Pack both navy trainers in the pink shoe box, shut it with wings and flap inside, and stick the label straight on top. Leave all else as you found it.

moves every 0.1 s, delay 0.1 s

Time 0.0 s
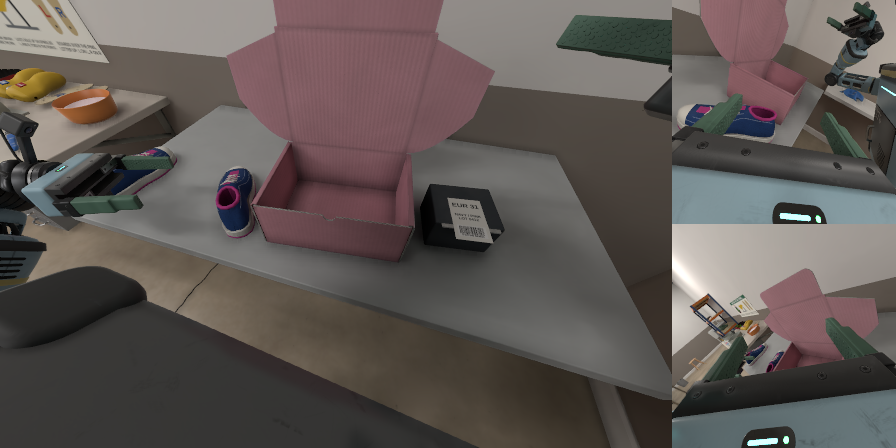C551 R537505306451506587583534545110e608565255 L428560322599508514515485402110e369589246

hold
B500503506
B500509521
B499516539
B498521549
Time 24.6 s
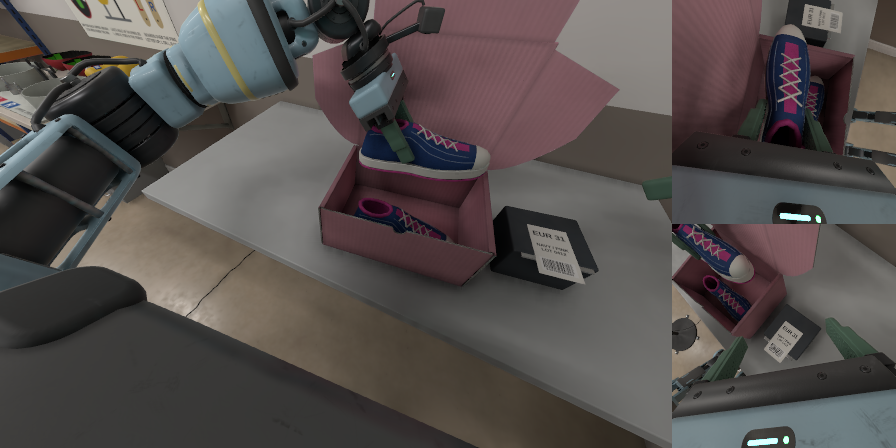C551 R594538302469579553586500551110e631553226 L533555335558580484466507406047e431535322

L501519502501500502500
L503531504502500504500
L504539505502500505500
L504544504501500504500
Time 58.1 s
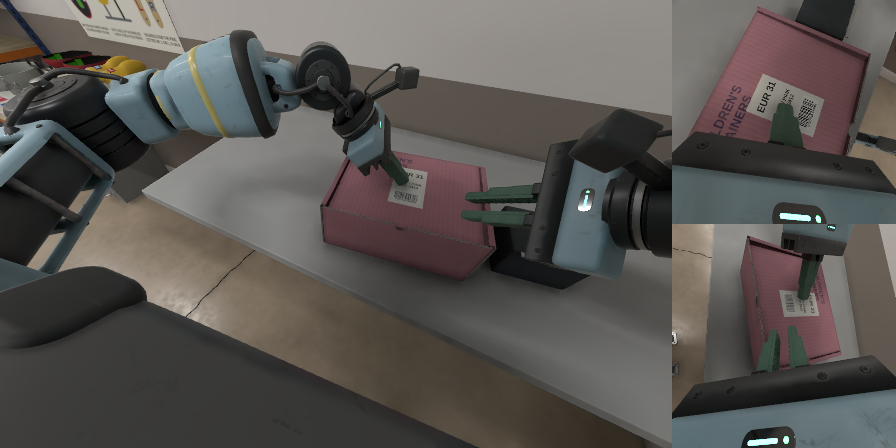C551 R544552302460565564524440576013e631533229 L532568331565576493485504401000e421536321

L499493496
L495494485
L493500480
L496507488
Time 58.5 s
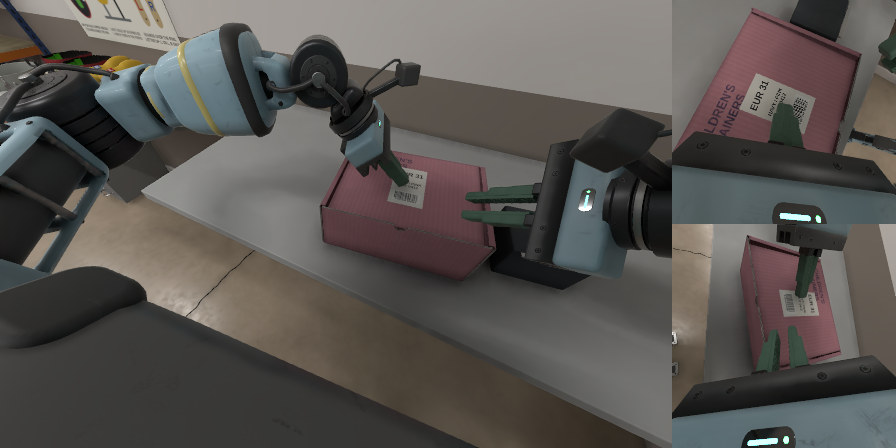C551 R544552302460565564524440576013e631533228 L530567326565576493485504401000e419534320

L499510497
L500509501
L500504501
L500497501
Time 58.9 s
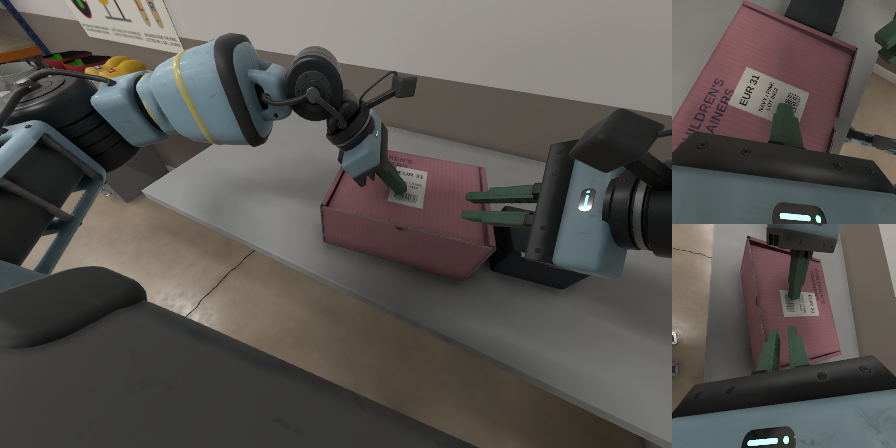C551 R544552302460565564524440576013e631533229 L530568325565576493485504401000e418535320

L499493496
L496494486e494491498
L494500481
L496507487
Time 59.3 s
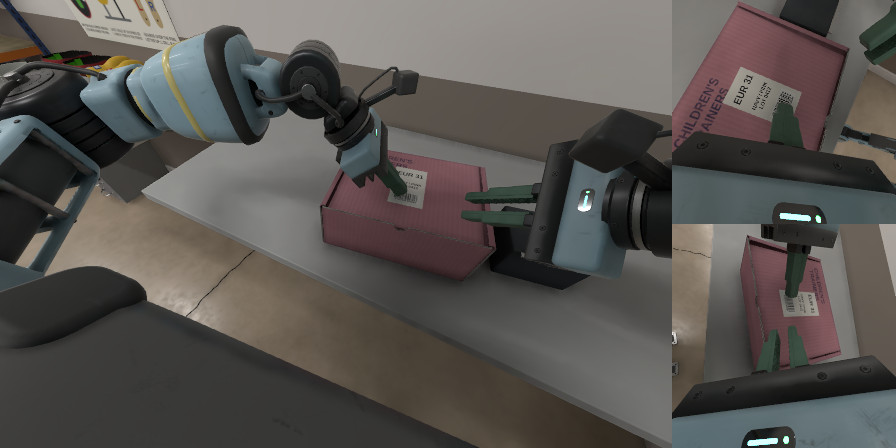C551 R544553302460565564524440576013e631533228 L529567321565576493485504401000e416533320

L499510496
L500508501
L500507501
hold
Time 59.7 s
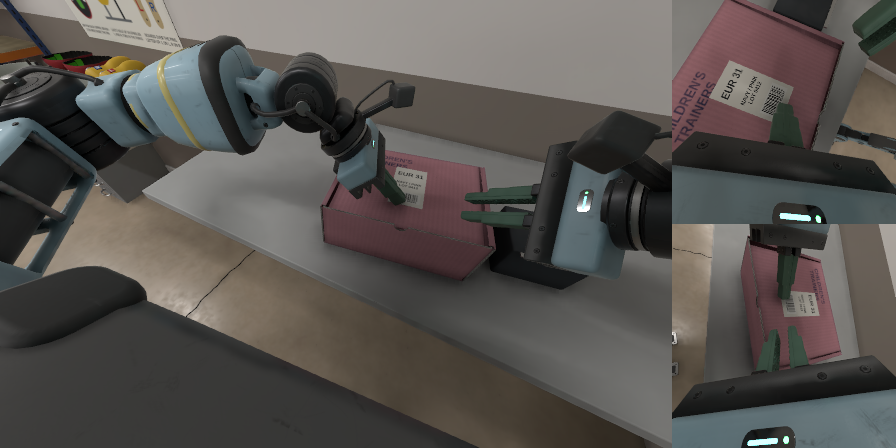C551 R544553302460565564524440576013e631533229 L528569320565575493485504401000e416534320

hold
hold
hold
R501501502
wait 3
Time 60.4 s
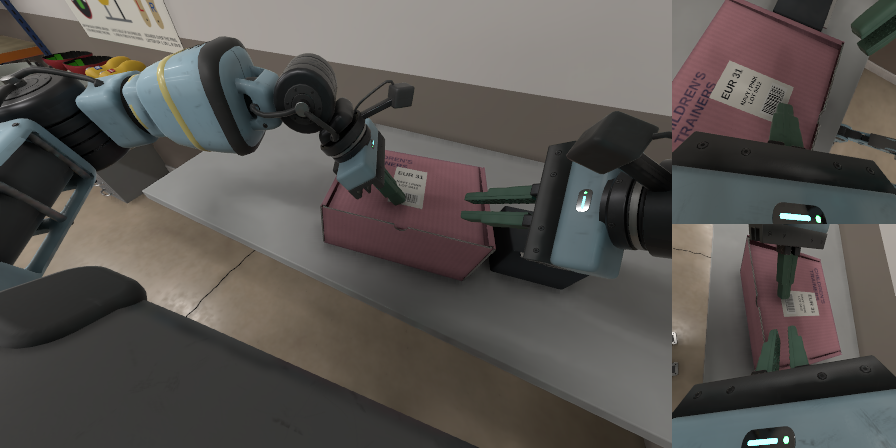C551 R544553303460565564524440576013e631533229 L528569320566575493485504401000e416535320

R504498500499502501540 L499498501500499502540
R508495498498504503540 L497488502500499502540
R513491496497505506540 L492472505500499501540
R517488494496507507540 L485463509499498500540
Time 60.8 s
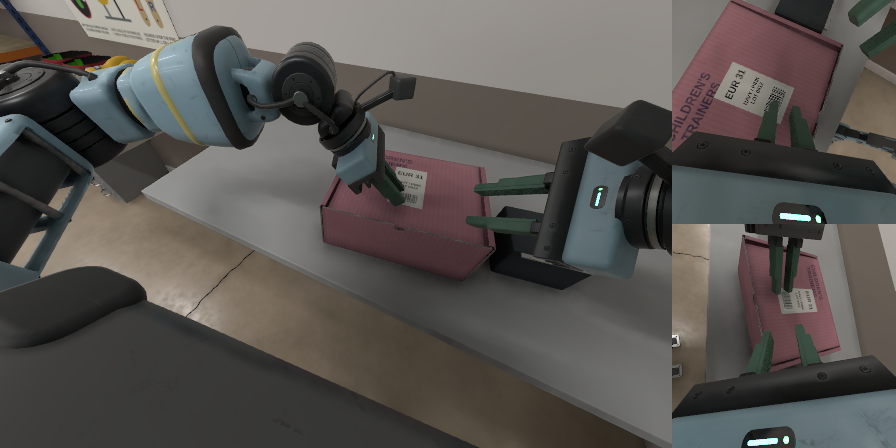C551 R548550301460565564533444576053e632533225 L526561321564576494487503401039e415532319

R519486493495509508534 L476466514499496500540
R520486493494509509500 L468472520498494500533
R520487494494509509500 L465475522498494500500e475490489
R518488494495508508500 L468478520499494501500
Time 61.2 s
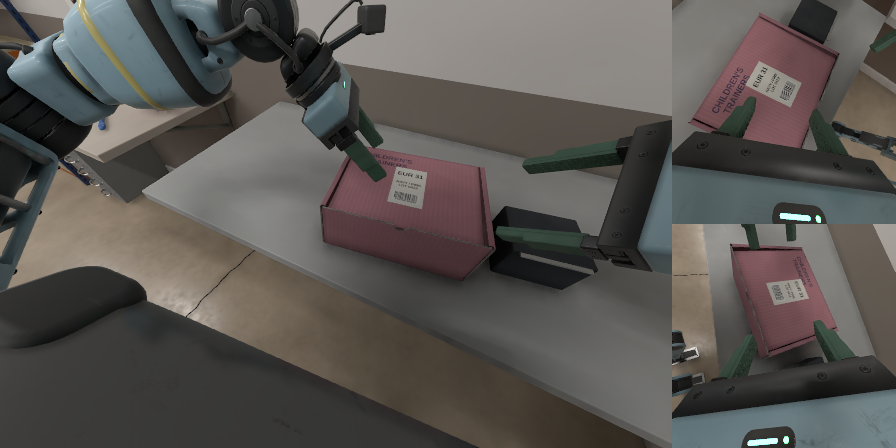C551 R556545299460566564547455575080e635532217 L514550328565576497494501400079e405527315

R515490495496506506500 L474482516499495501500
R510493497497504504500 L482488511499497500500
R505497499 L491494507
R502499500500501501500
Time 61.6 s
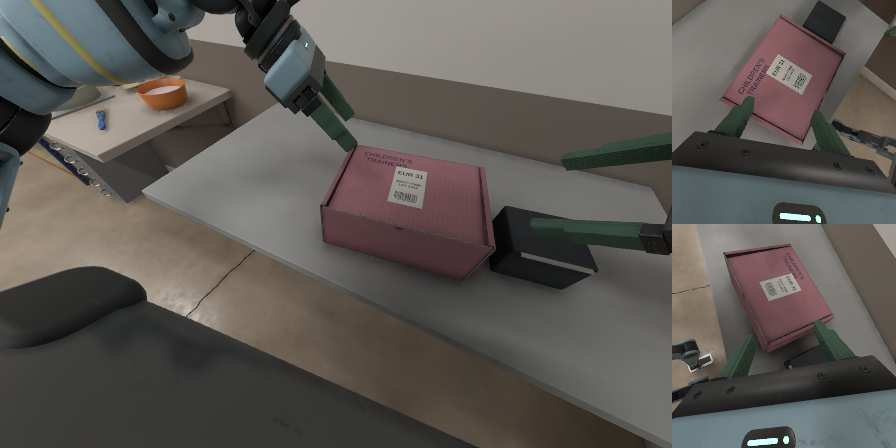C551 R561541297460566564555461574080e636532212 L506544334565576500500500400079e400526313

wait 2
L500500500
hold
R499501500
hold
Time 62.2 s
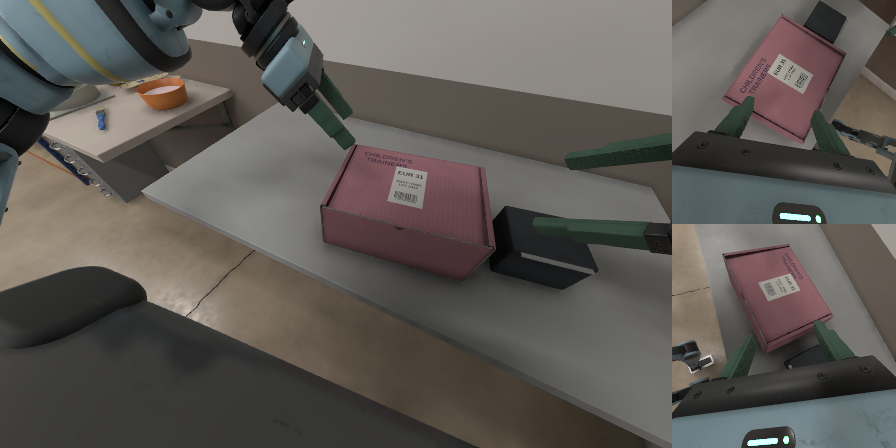C551 R561541297460565564556461573080e636532212 L506544334564576500499500400079e400526313

R499500499
hold
hold
hold
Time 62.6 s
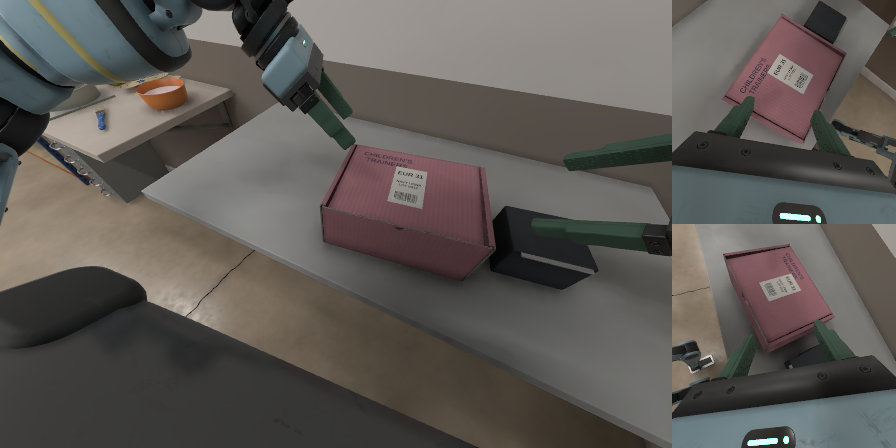C551 R560541297460565564556461574080e636532212 L506544334564576500499500400079e400526313

hold
hold
hold
hold
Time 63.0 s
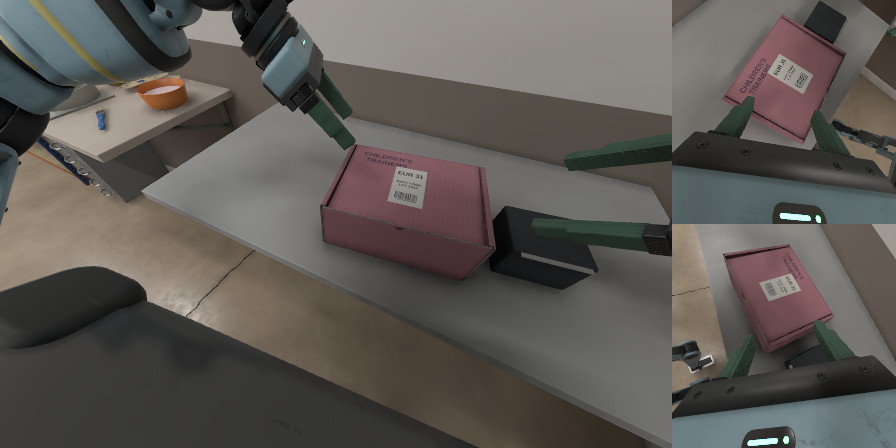C551 R561541297460565564556461574080e636532212 L506544334564576500499500400079e400526313

hold
hold
hold
hold
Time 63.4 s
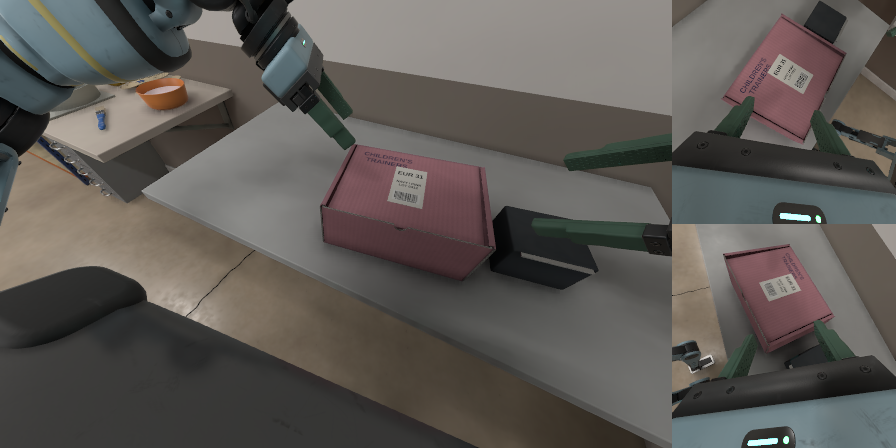C551 R561541297460565564556461574080e636532212 L506544334564576500499500400079e400526313

done
